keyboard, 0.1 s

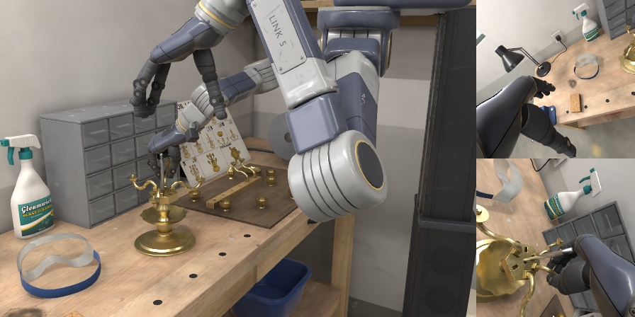R -182 362 1125, -2 95 30, -100 -3 6, 5, tips 15 36 124, 23 56 126, 6 56 126, -10 43 56, -22 42 51. L -82 123 694, 0 100 0, 96 0 -28, 96, tips 15 12 123, 21 -106 124, 4 -106 125, -13 -107 122, -28 -104 102. Base. Camera 536, 0 28 96, 100 0 0

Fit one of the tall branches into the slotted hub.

R> x5 thumb 0 -3 1 index -1 1 0
